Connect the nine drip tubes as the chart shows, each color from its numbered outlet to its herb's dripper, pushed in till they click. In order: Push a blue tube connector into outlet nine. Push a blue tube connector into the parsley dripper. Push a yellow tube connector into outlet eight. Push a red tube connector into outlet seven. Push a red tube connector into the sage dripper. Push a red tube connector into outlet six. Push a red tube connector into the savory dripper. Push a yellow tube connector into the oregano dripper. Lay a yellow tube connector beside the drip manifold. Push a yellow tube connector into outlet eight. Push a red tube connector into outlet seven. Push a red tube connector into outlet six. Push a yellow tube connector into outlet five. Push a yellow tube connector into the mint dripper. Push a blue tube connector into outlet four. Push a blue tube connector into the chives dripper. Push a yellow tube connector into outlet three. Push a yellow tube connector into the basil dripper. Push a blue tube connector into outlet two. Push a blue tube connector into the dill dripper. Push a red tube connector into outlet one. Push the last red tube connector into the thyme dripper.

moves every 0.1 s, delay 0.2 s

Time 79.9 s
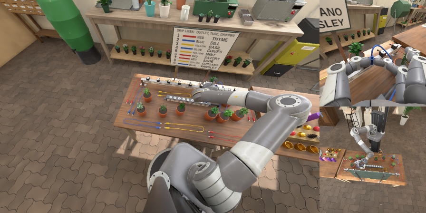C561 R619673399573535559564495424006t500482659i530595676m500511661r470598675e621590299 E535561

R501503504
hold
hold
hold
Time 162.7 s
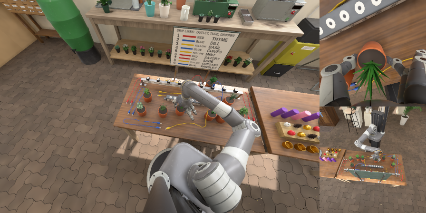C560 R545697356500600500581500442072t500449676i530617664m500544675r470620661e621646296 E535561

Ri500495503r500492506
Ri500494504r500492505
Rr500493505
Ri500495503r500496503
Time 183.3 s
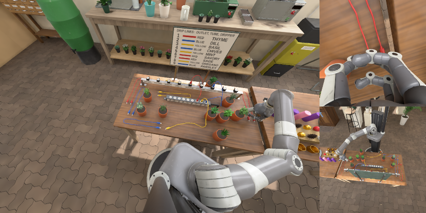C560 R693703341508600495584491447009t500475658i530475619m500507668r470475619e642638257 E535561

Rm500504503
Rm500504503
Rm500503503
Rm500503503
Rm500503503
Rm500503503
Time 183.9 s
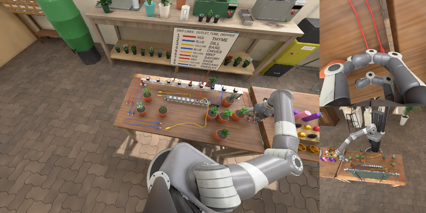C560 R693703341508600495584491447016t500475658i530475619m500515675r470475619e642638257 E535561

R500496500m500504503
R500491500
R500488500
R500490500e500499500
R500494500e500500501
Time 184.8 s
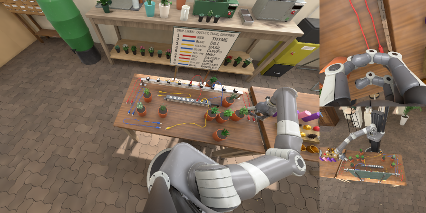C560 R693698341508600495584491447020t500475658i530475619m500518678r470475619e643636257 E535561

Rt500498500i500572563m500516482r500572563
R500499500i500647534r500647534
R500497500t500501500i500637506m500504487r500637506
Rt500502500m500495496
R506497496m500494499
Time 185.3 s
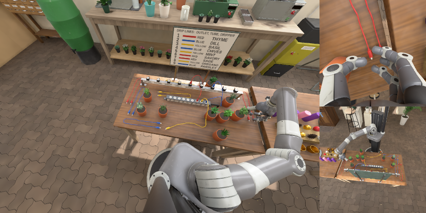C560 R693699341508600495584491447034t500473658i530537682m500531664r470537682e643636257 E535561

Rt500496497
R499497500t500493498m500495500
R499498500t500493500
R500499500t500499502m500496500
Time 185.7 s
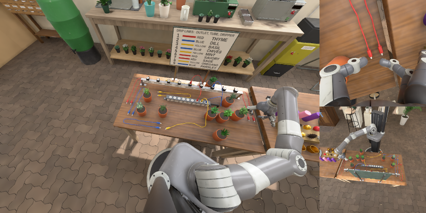C560 R693697341508600495584491446028t500475658i530623658m500527660r470624658e643635257 E535561

Rt500506500m500499499
Rt500509499i500497503m500496498r500497503
R500499500t500502499i500501500m500498499r500501500
Rt500502499i500497503m500495498r500497503
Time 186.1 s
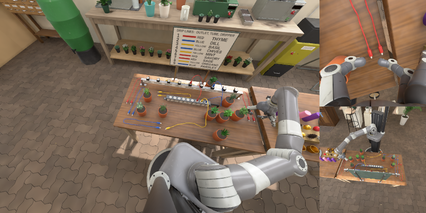C560 R693697341508600495584491447028t500471658i530624657m500523660r470624657e643635256 E535561

Rt500500501i500501499m500501501r500501499
Rt500500501
Ri500497503r500496503
Ri500489509r500488510
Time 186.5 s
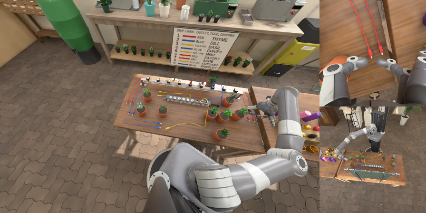C560 R693697341508600495584491447021t500475657i530622659m500520658r470623659e643635256 E535561

Ri500491508r500492507
Ri500487510r500487509
Ri500486509r500486509
Ri500486508r500486509
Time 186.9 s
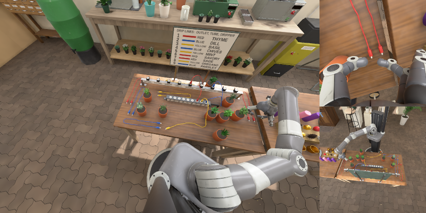C560 R693697341508600495584491447023t500475658i530613667m500522660r470613667e643635256 E535561

Ri500486508r500486508
Ri500485507r500485507
Ri500485507r500485507
Ri500485506r500485506
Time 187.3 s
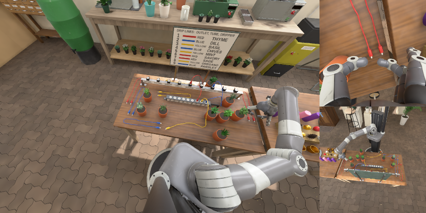C560 R693697341508600495584491447023t500475658i530598676m500522660r470597677e643635256 E535561

R500500500i500484505r500484505
Ri500484505r500484505
Ri500484504r500484504
Ri500484503r500484503
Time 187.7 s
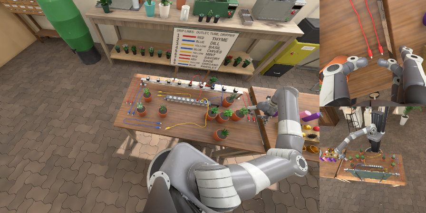C560 R693697341508600495584491447023t500475658i530580683m500522660r470577685e643635256 E535561

R500501500498499500500i500484503r500484503
R500501501496497501500i500484502r500484502
R500502501494496501500i500484501r500484501
R500503501493496500500i500484501r500484501
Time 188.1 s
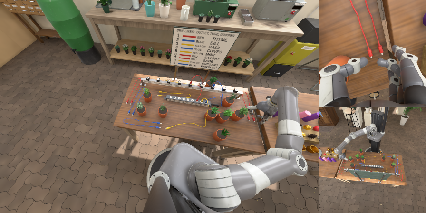C560 R693697341507600494584491447024t500475659i530561688m500522660r470558690e643634257 E535561

R499504502494496500500i500484501r500484500
R499504501494496501500i500484500r500484499
R499502500495497501500i500484499r500484499
R500503500497498500500i500484498r500484498
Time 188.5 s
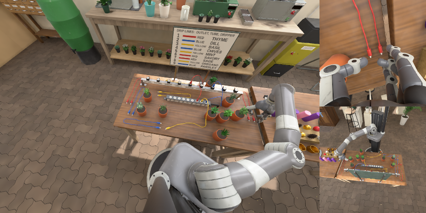C561 R693698341508599486587486453023t500475658i530545689m500522660r470539692e642632264 E535561

R500504500i500484498r500486498
R500504500i500484497r500491498
R500503500i500484496r500494498
R500504500i500485496r500496498
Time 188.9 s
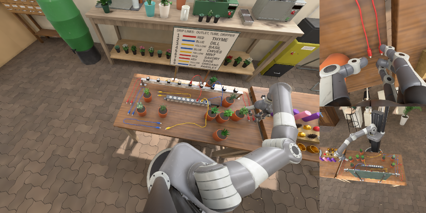C560 R693699341508598481589485457023t500475658i530524688m500522660r470518689e640632268 E535561

R500504500i500485495r500495498
R500504500i500485494r500495498
R500504500i500488495r500494498
R500505500i500491495r500495498
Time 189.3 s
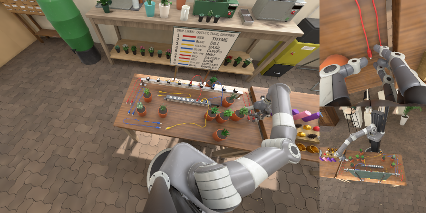C560 R693701341508598481589485457023t500475658i530508683m500522660r470512687e640633268 E535561

R500504500i500494496r500495498
R500504500i500495496r500496498
R500504500i500496496r500497498
R500505500i500496496r500497498
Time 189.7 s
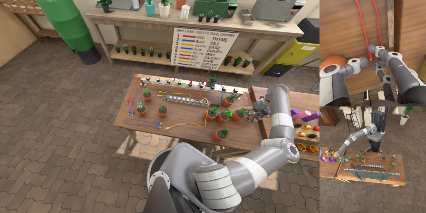C560 R693703341508598481589485457023t500475658i530494676m500522660r470505685e640634268 E535561

R500505500i500496496r500497498
R500507500i500496496r500496497e498508502
R500509500i500496496e498508502
R499510500i500497496r500497497
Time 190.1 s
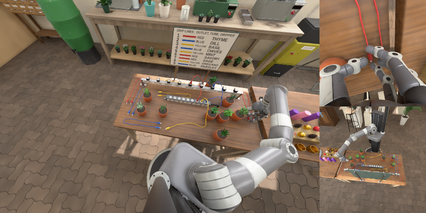C560 R693705341508598481589485457023t500475658i530490672m500522660r470502682e640634268 E535561

R499511500i500497496r500496497
R499512501i500497496r500495497
R498512502500500500500i500497496r500493495
R497512503i500497496r500491495
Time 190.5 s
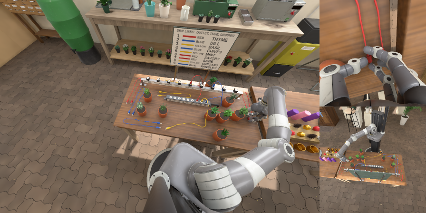C560 R694708341508598481589484457023t500475658i530485666m500522660r470497678e639637269 E535561

Ri500498496r500490494
R499506501i500499496r500492494
Ri500498496r500494495
Ri500498496r500499498
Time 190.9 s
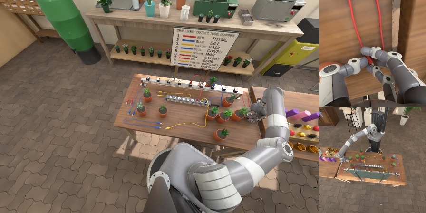C560 R694709341508598480589484457023t500475658i530480660m500522660r470489672e639637270 E535561

Ri500497495r500502501
Rt500499500i500498495
Ri500498495r500502501
Rt500500501i500498495r500495496
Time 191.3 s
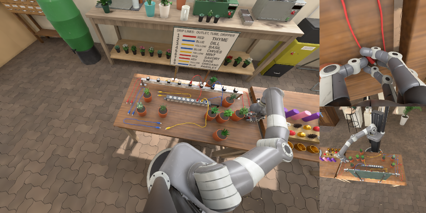C560 R693710341508598481589485457023t500475658i530479655m500522660r470483667e639638269 E535561

Rt500501500i500498495
Ri500498495r500495496
Ri500499495
R501498499i500499495
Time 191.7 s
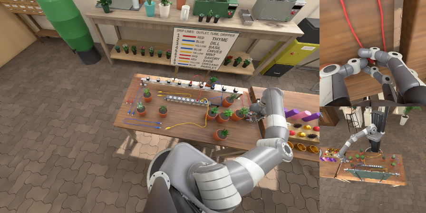C560 R693711341508598481589484457023t500476658i530476648m500522660r470480664e639638269 E535561

R500495500i500499495
R500489500i500499495
R500484500i500499495
R500481500t500499500i500499495
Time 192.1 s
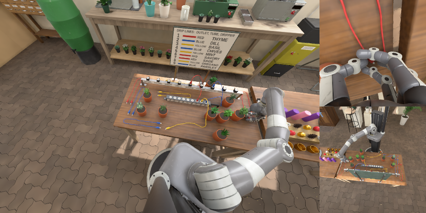C560 R693710341508598481589484457023t500476658i530474642m500522660r470478663e639637269 E535561

R500482500i500500495
R500485500i500500495
R500491500i500500495e500498501
R500496500i500500495
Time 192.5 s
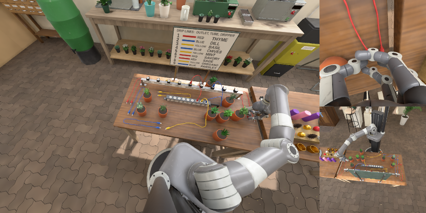C560 R693701341508598481589484457023t500475658i530474635m500522660r470478663e640632267 E535561

Ri500500495
Ri500500495
Ri500500495
Rt500499501i500501496r500506501
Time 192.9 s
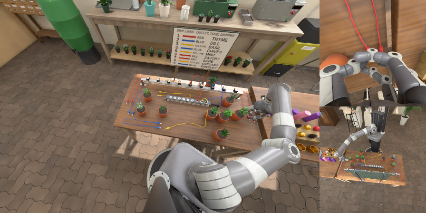C560 R693700341508598481589484457023t500475658i530474630m500522660r470478663e640633268 E535561

Ri500500495r500504500
Ri500501495r500502499
Ri500501495r500499497
Rr500498496
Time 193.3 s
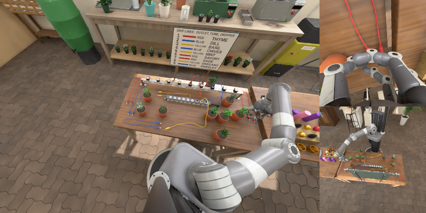C560 R693700341508598481589484457023t500475657i530474624m500522660r470482663e640633268 E535561

Rr500498496
Rr500498496
Rr500498496
Rr500499496
Rr500499496
Rr500499496
Rr500498496
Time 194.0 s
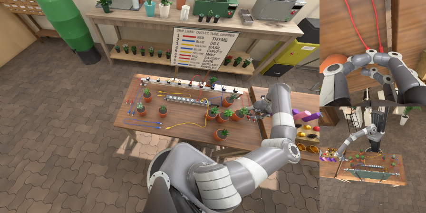C560 R693700341508598481589484457023t500476658i530475619m500522660r470478655e640633268 E535561

Rr500498495
Rr500504499
Rr500499496
Rr500498495
Rr500496494
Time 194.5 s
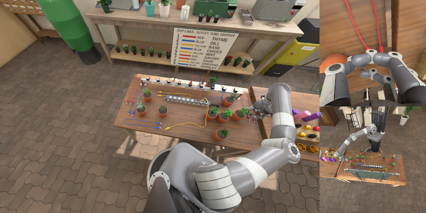C560 R693700341508598481589484457023t500476658i530475619m500522660r470478649e640633268 E535561

Rr500498494
Rr500499495
Rr500499495
Rr500499495
Rr500499495
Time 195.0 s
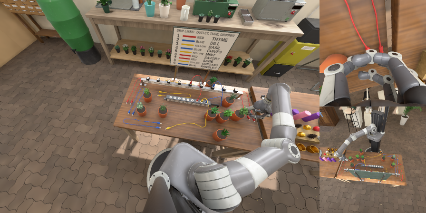C560 R693700341508598481589484457023t500476658i530475619m500522660r470474640e640633268 E535561

Rr500500495
Rr500500495
Rr500500495
Rr500500495
Rr500500495
R500500500500499500500r500500495
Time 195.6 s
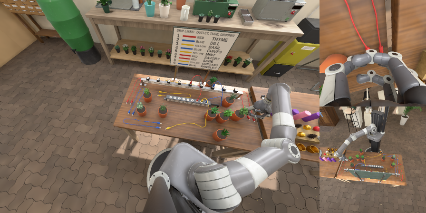C560 R693700341508598481589484457023t500475658i530475619m500522660r470473630e640633268 E535561

R499502501500497500500r500500495
R499504503500496500500r500500495
R499506504500494500500r500501496
R499507504500494500500r500501496
R499507503500494500500r500501496
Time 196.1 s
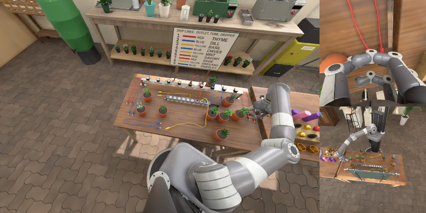C560 R693701342509598481590484460023t500476658i530475619m500522660r470474624e640633268 E535561

R500507502500495500500
R500509502500496500500
R500511501
R500511500
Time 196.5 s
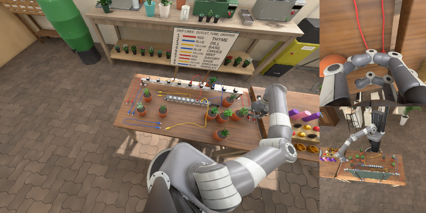C560 R693704343510598482594485468023t500476658i530475619m500522660r470475619e639635269 E535561

R500510500
R500509500
R500507500
R500504500
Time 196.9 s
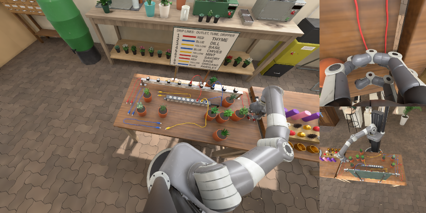C560 R693709343510598482594485470023t500475658i530475619m500522660r470475619e639637269 E535561

hold
hold
R500500500
hold
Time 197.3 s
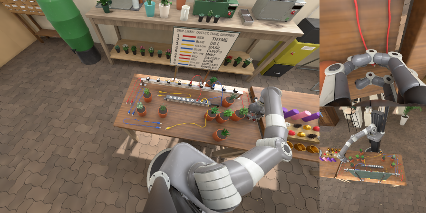C560 R693711343510598482594485470023t500476658i530475619m500522660r470475619e638638269 E535561

Rm500494502
hold
Rm500494502
Rm500494502
Rm500494501
Rm500494501
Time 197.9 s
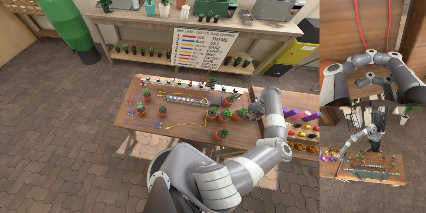C560 R693711343510598482594485470017t500476657i530475619m500516662r470475619e638638269 E535561

Rm500492500
Rm500492499
Rm500492499
Rm500491498
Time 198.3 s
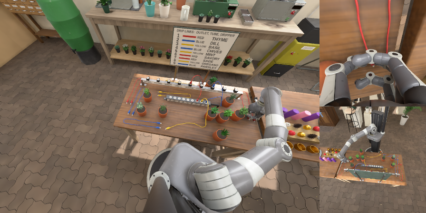C560 R693711343510598482594484470012t500475658i530475619m500511664r470475619e638638269 E535561

Rm500493498
hold
hold
hold
